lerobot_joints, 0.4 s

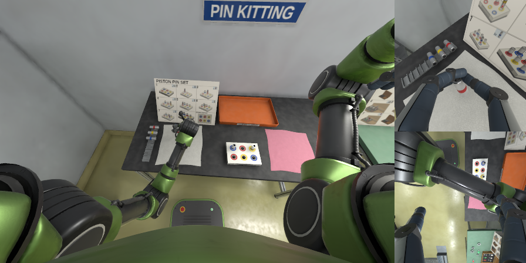R joints 29 84 123 20 115 -14, 235 -344 1501, 0 0 -100, 100 0 0, 126, tips 0 -75 146, 12 74 147, -12 74 147. L joints -27 7 107 -23 -75 137, 576 131 970, 36 64 -68, 67 -68 -29, 2, tips 0 11 144, 12 3 141, -12 -20 147. Torso joints 663. Base. Head 0 57. Camera 104 -2 1655, 54 0 -84, 0 -100 0
{"right_j1.pos": 28.9, "right_j2.pos": 84.0, "right_j3.pos": 123.4, "right_j4.pos": 20.0, "right_j5.pos": 114.9, "right_j6.pos": -14.2, "right_grip.pos": 100, "right_thumb_x.pos": 0.0, "right_thumb_y.pos": -74.8, "right_thumb_z.pos": 145.6, "right_index_x.pos": 11.5, "right_index_y.pos": 73.6, "right_index_z.pos": 146.7, "right_middle_x.pos": -11.5, "right_middle_y.pos": 73.6, "right_middle_z.pos": 146.7, "left_j1.pos": -26.7, "left_j2.pos": 6.8, "left_j3.pos": 107.4, "left_j4.pos": -22.5, "left_j5.pos": -74.6, "left_j6.pos": 137.0, "left_grip.pos": 2, "left_thumb_x.pos": 0.0, "left_thumb_y.pos": 11.1, "left_thumb_z.pos": 143.7, "left_index_x.pos": 11.5, "left_index_y.pos": 2.9, "left_index_z.pos": 141.3, "left_middle_x.pos": -11.5, "left_middle_y.pos": -19.6, "left_middle_z.pos": 147.1, "t1.pos": 663.2, "forward.pos": 0.0, "left.pos": 0.0, "turn_left.pos": 0.0, "pan.pos": 0.0, "tilt.pos": 57.3}

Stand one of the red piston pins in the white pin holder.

{"right_j1.pos": 28.9, "right_j2.pos": 84.0, "right_j3.pos": 123.4, "right_j4.pos": 20.0, "right_j5.pos": 114.8, "right_j6.pos": -14.2, "right_grip.pos": 100, "right_thumb_x.pos": 0.0, "right_thumb_y.pos": -74.8, "right_thumb_z.pos": 145.6, "right_index_x.pos": 11.5, "right_index_y.pos": 73.6, "right_index_z.pos": 146.8, "right_middle_x.pos": -11.5, "right_middle_y.pos": 73.6, "right_middle_z.pos": 146.8, "left_j1.pos": -38.3, "left_j2.pos": 10.9, "left_j3.pos": 102.9, "left_j4.pos": -19.1, "left_j5.pos": -70.9, "left_j6.pos": 128.9, "left_grip.pos": 0, "left_thumb_x.pos": 0.0, "left_thumb_y.pos": -1.3, "left_thumb_z.pos": 138.4, "left_index_x.pos": 11.5, "left_index_y.pos": 6.8, "left_index_z.pos": 138.9, "left_middle_x.pos": -11.5, "left_middle_y.pos": 3.9, "left_middle_z.pos": 137.3, "t1.pos": 663.2, "forward.pos": 0.0, "left.pos": 0.0, "turn_left.pos": 0.0, "pan.pos": -0.1, "tilt.pos": 57.3}
